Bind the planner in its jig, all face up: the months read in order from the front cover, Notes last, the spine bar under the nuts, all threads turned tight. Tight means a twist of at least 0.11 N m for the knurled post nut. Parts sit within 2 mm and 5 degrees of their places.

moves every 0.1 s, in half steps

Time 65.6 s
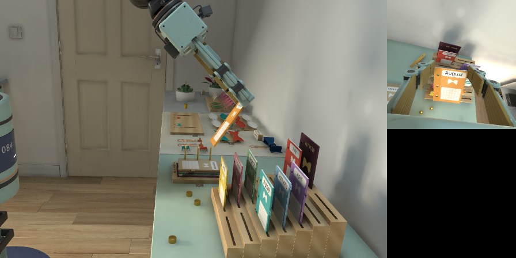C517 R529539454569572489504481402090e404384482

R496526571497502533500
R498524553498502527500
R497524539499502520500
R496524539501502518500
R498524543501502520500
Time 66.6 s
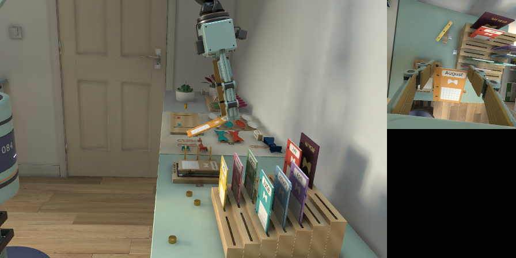C517 R527558485521597488509486401090e422394501

R497562565507502537500
R497566563509504537500
R497570561509504537500
R496572559511504537500
R497574551510502531500
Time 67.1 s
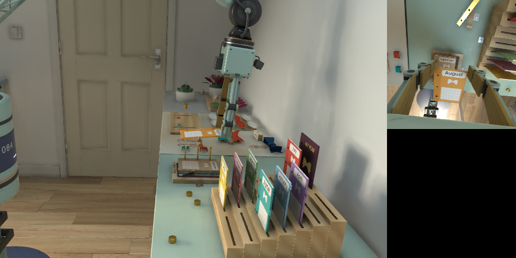C517 R526575501487599495508496400090e444414507

R499576533509502521500
R498568516506502511500
R499552504
R500532502
R500512500
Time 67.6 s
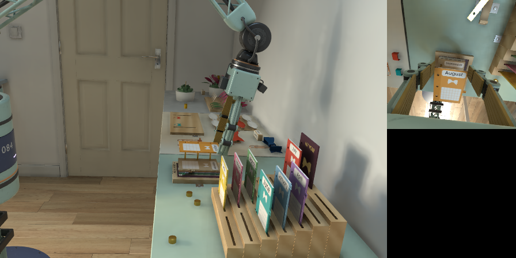C517 R526589505479598498508500400090e455428508

hold
hold
hold
R500508500
R500516500
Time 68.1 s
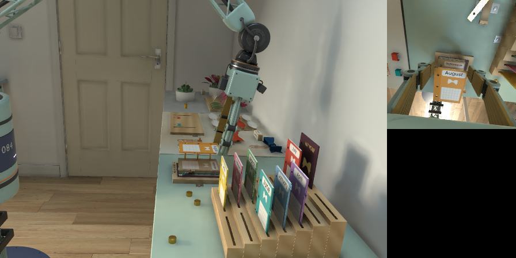C517 R526589505480598498508500400090e455428508

R500526500
R500532500
R502542500
R500546500
R500540500
